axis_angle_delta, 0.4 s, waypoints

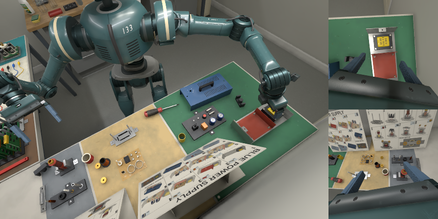R 432 -294 259, 63 43 -64, 57 -82 1, 110. L 400 614 133, -3 36 -93, 100 10 1, 96. Base. Camera 721 175 747, -52 -3 -85, 10 99 -9

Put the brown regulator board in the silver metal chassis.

right position: 0.0 0.1 0.1
left position: 2.8 -11.4 -1.0; rotation: 0.03 0.00 -1.00 28.2
base: 0.0 0.0 0.0
